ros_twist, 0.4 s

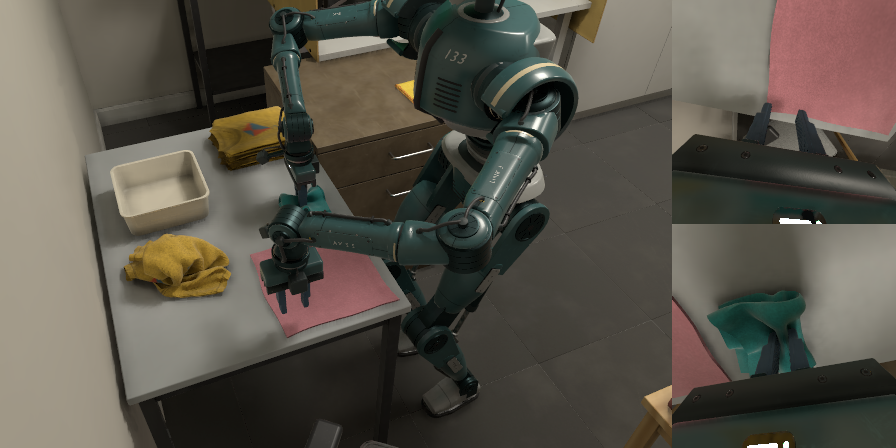R 391 -119 24, 0 -1 -100, -5 -100 1, 14. L 530 222 64, 1 0 -100, -100 1 -1, 35. Base. Camera 745 963 988, -28 -68 -68, -92 38 0

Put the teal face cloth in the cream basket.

right_twist: {linear: {x: 0.005, y: -0.002, z: 0.071}, angular: {x: 0.00, y: -0.01, z: -0.08}}
right_gripper: {position: 0.008}
left_twist: {linear: {x: 0.000, y: 0.000, z: 0.000}, angular: {x: 0.00, y: 0.00, z: 0.00}}
left_gripper: {position: 0.035}
cmd_vel: {linear: {x: 0.000, y: 0.000}, angular: {z: 0.000}}
